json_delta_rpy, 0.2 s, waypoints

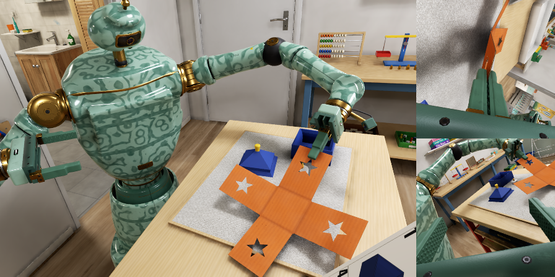R 427 -198 225, 6 100 -7, 98 -7 -20, 110. L 662 331 135, 26 -77 -58, 18 -55 81, 1. Base. Camera 1069 -153 533, -79 37 -49, 47 88 -8

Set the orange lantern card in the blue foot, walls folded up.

{"right": {"position": {"x": -0.1, "y": 0.0, "z": 0.0}}, "left": {"position": {"x": -3.2, "y": 7.7, "z": 48.1}, "rotation": {"roll": -6.6, "pitch": -2.1, "yaw": 0.1}, "grip": 0.00}, "base": {"forward": -0.1, "left": 0.1, "turn_left": 0.0}}
